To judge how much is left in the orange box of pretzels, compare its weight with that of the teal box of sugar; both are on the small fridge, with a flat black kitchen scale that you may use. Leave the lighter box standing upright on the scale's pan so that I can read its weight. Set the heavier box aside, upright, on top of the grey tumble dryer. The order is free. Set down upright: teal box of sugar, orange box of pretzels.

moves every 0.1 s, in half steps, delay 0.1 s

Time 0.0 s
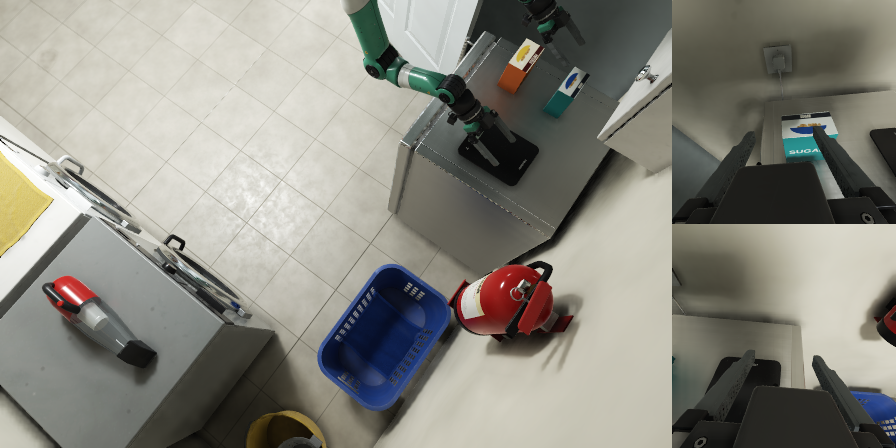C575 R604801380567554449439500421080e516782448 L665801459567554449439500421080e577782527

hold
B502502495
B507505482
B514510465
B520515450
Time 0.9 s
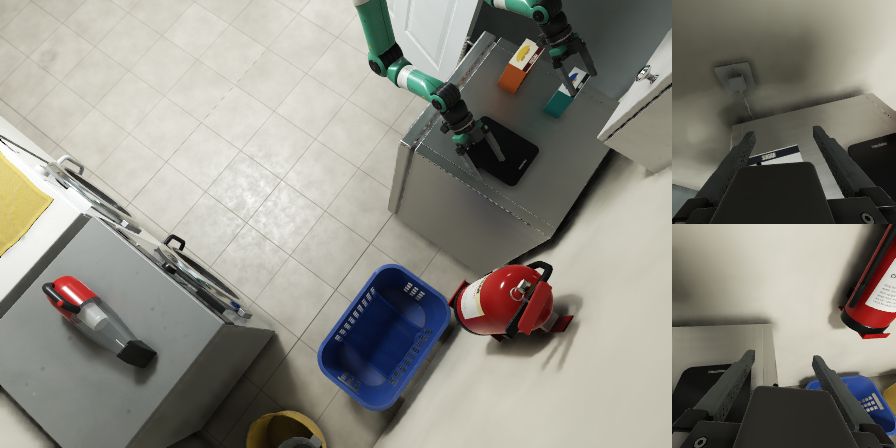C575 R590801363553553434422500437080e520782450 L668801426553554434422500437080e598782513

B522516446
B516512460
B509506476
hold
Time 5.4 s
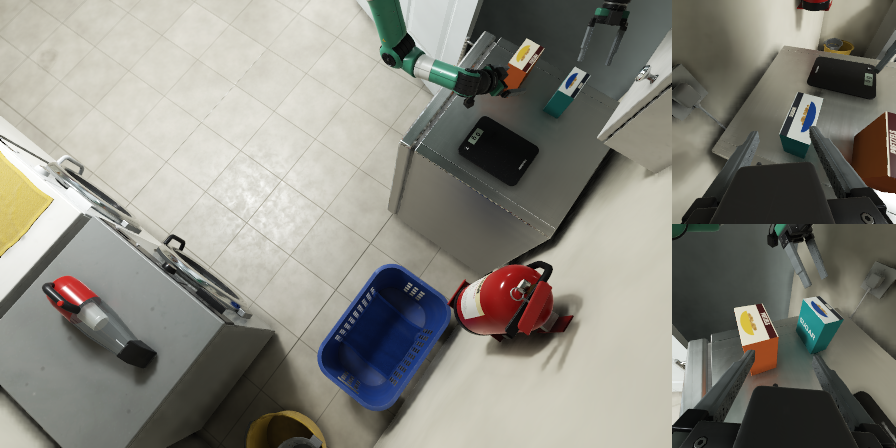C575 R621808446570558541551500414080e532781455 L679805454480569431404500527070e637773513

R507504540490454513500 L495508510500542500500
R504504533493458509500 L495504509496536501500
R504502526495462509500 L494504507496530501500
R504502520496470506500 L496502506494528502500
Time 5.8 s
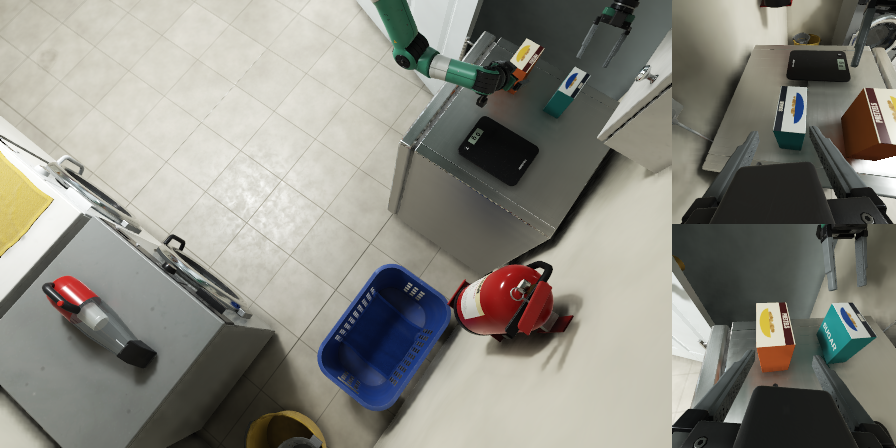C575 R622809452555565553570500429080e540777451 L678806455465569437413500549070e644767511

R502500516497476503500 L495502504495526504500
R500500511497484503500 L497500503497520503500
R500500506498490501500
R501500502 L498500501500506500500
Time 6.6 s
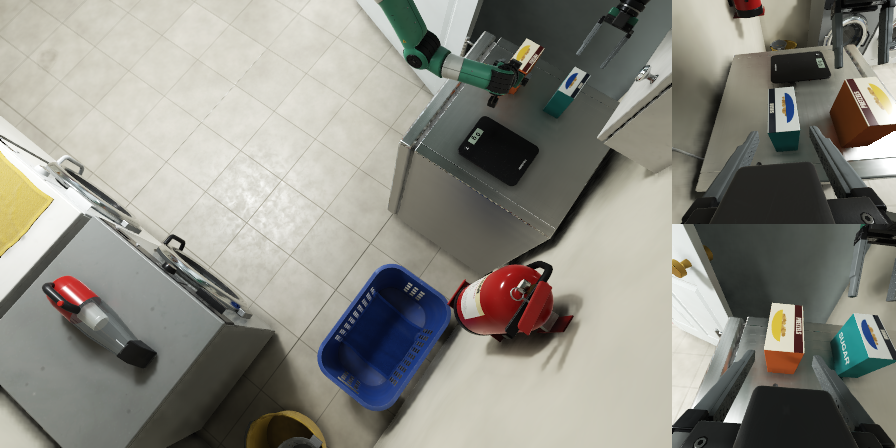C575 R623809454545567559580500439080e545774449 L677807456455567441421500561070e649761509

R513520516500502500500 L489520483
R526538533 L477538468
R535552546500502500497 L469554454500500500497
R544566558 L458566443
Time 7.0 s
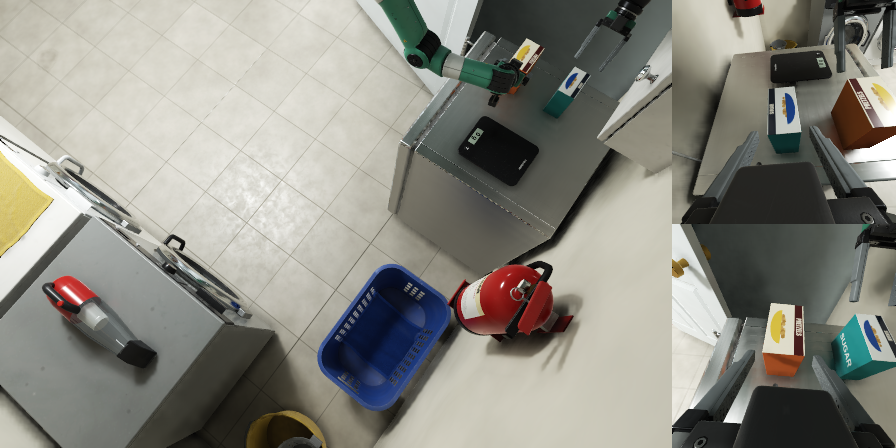C575 R625811456545567559579500439080e545774450 L676809454455567441421500561070e648762508

R550572562 L453572437499500498497
R548570561500502500497 L454570439
R541562555 L460562447500498500497
R532550543 L468548457
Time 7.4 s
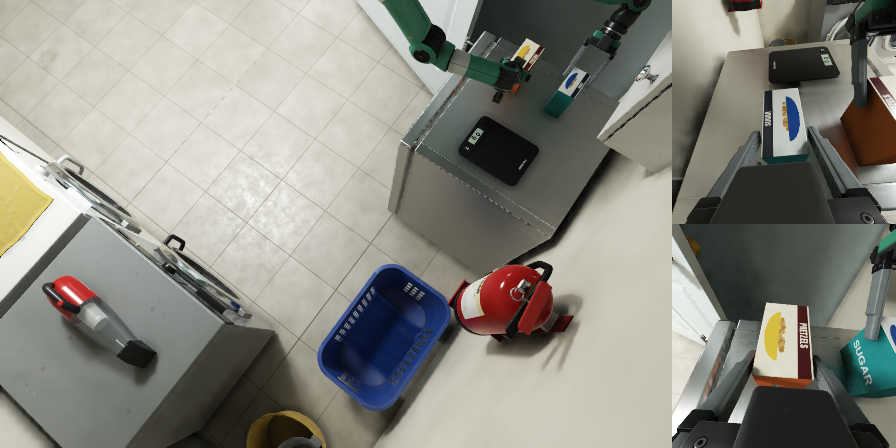C575 R632822466545567559579500439074e550772453 L669819445454567441421500561065e645764504

R526538533 L477536468
R517524521 L485524478
hold
hold
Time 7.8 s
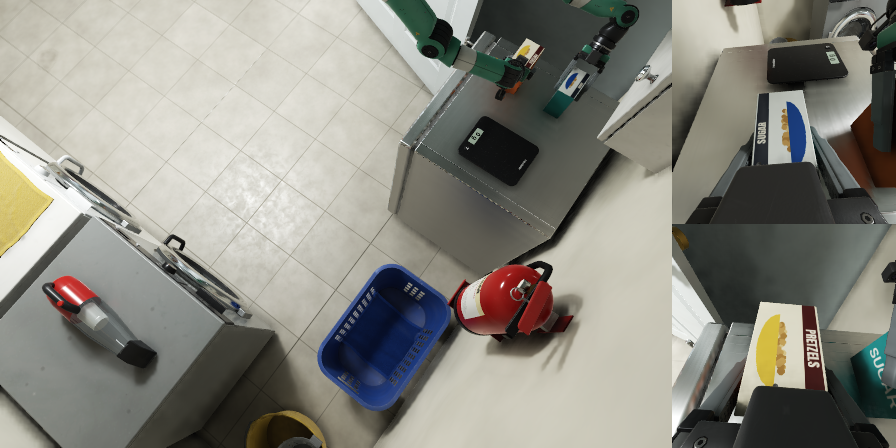C575 R637829472546567559579500438074e554769455 L665826439455567441420500561062e643764501

R501502502500500500497 L499502498499500498497
L500500500
R500500500500500500497
hold
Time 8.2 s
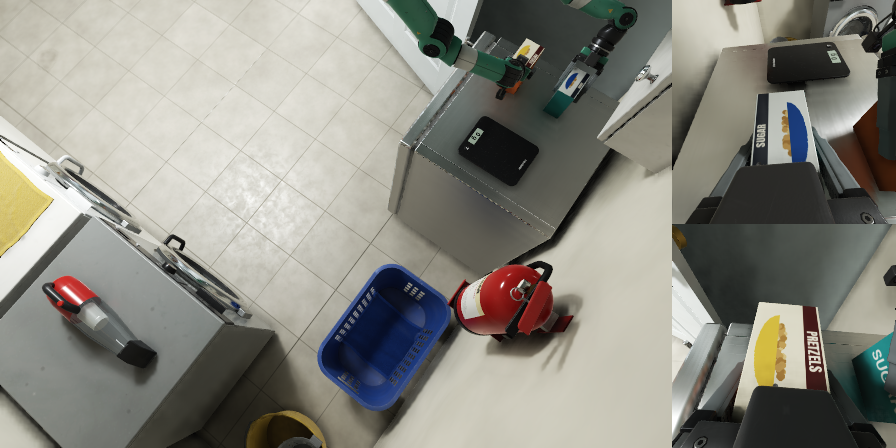C575 R637829472546567559579500438071e554769455 L665827439455567441420500561061e643764501

R500500500500500500497 L500500500500500500497
hold
R500500500500500500497 L500500500500500500497
hold
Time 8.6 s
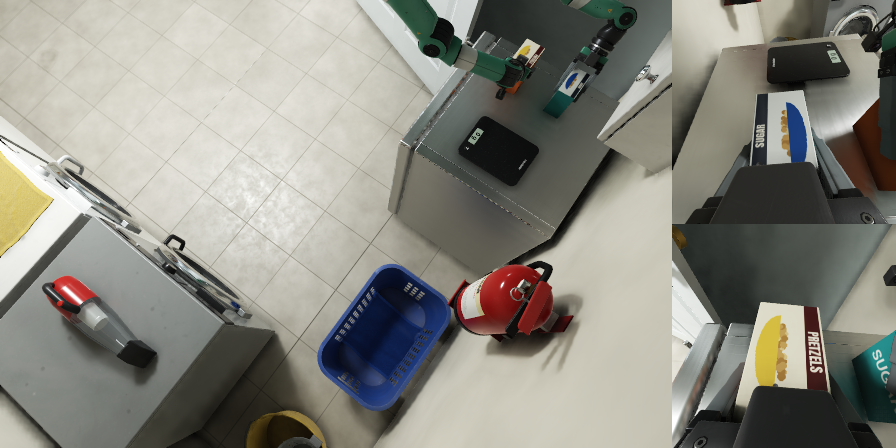C575 R637829472546567559579500438066e554769455 L664827439455567441420500561055e643764501

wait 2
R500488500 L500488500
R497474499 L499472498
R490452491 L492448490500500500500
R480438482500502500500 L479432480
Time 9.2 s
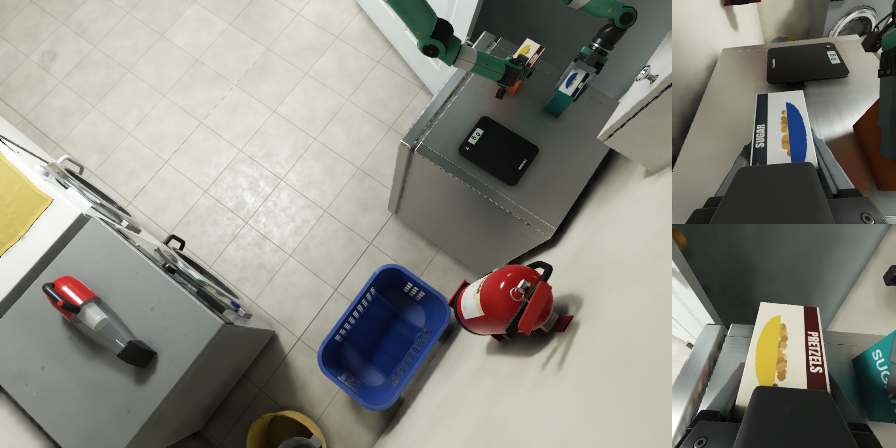C575 R637827472546567559579500438065e553770455 L664825439455567441420500561055e641766501

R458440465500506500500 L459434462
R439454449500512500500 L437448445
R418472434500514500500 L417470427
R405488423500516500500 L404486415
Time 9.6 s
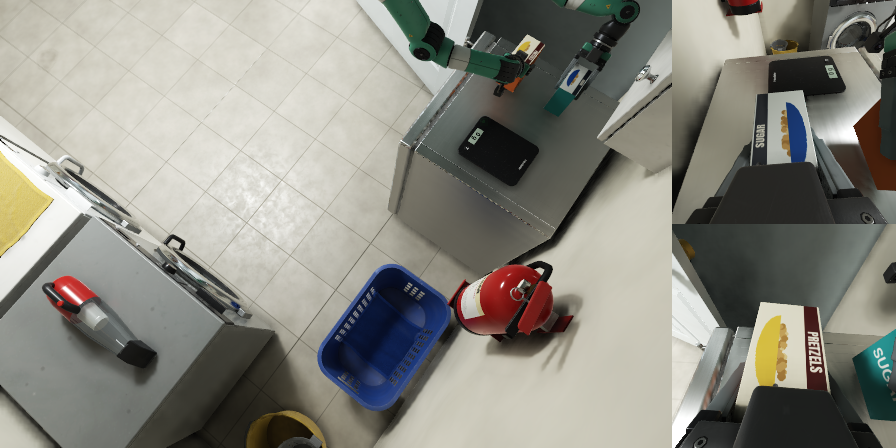C575 R630819467548567557576500435065e544776456 L658816433455567441420500561055e634770500

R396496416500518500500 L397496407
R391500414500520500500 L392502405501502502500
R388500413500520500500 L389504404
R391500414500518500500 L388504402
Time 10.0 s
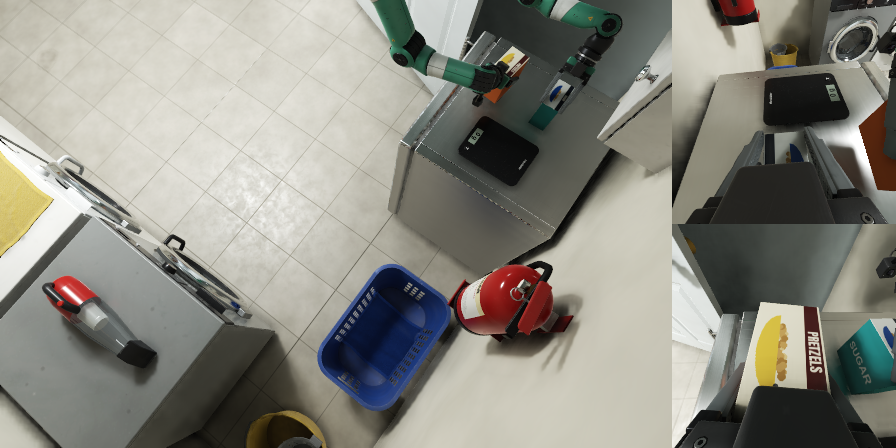C575 R614818454553567551569500428065e531782456 L642815418455567441421500561054e626773495

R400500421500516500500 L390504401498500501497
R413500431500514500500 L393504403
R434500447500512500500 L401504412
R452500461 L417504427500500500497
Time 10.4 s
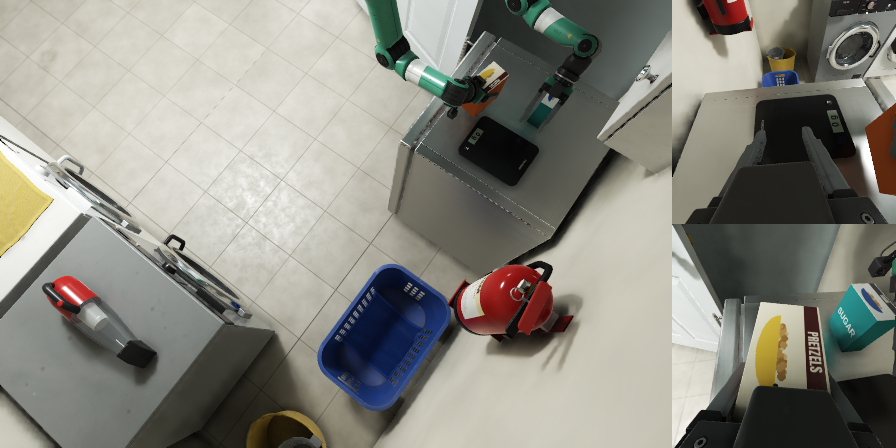C575 R600818443557567547563500423065e524783457 L627815405454567442421500561050e621773490

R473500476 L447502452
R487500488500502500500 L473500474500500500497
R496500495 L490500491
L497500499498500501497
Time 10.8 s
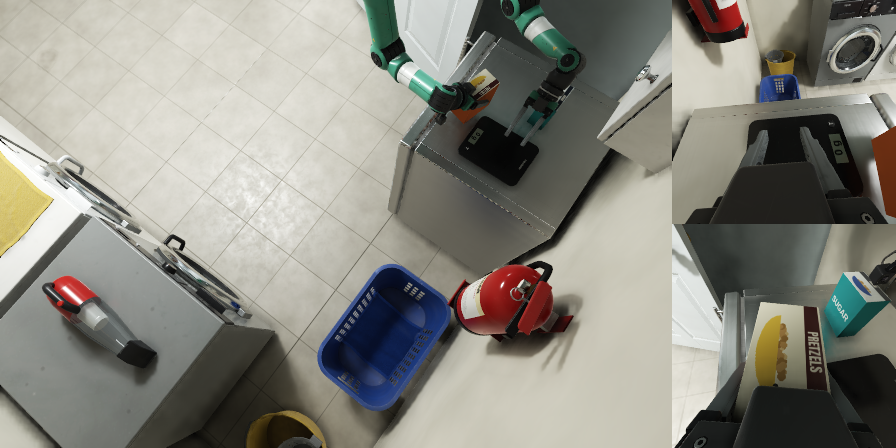C575 R594818438559567545561500421065e521784457 L616816396454567442421500561044e617771485

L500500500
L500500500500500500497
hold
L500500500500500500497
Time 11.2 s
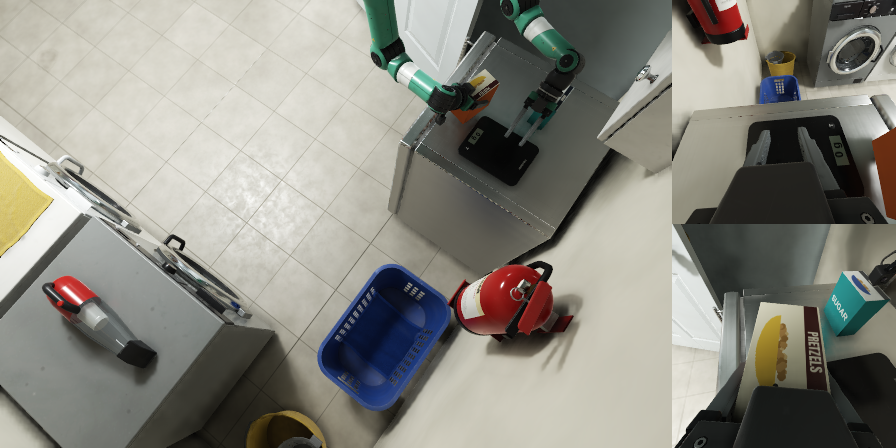C575 R594818438559567545560500420065e521784457 L616816396454567441421500561038e617772485

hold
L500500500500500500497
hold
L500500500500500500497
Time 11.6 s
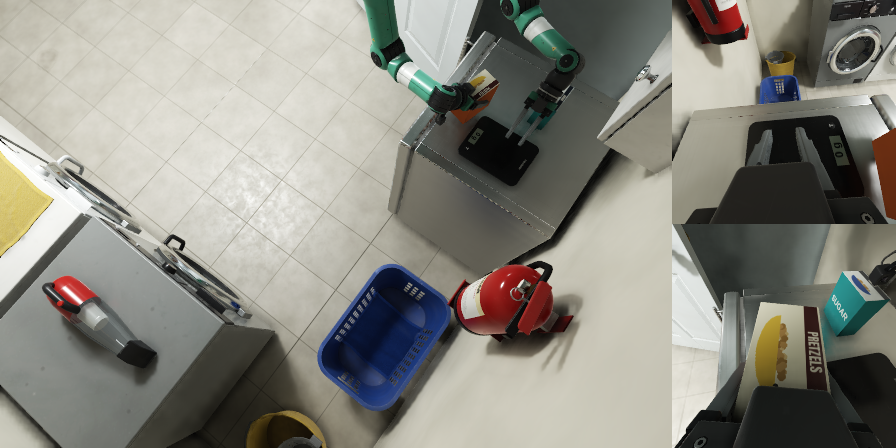C575 R594818438559567545560500420065e521784457 L616816396454567441421500561032e617772485

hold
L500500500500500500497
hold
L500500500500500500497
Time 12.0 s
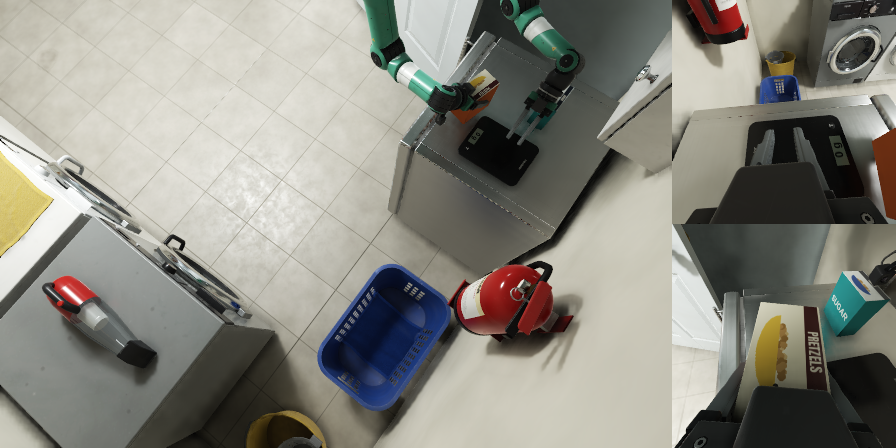C575 R594818438559567545560500420065e521784457 L616816396454567441421500561026e617772485

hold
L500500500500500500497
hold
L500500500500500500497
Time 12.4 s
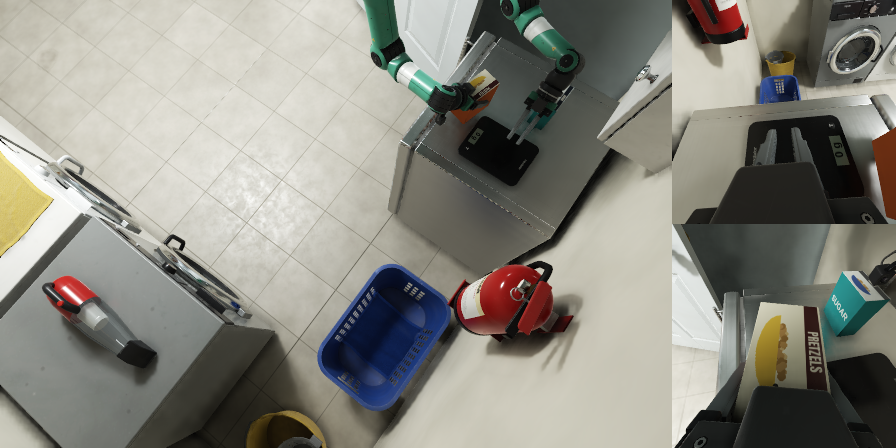C575 R594818438559567545560500420065e521784457 L616816396454567441421500561020e617772485

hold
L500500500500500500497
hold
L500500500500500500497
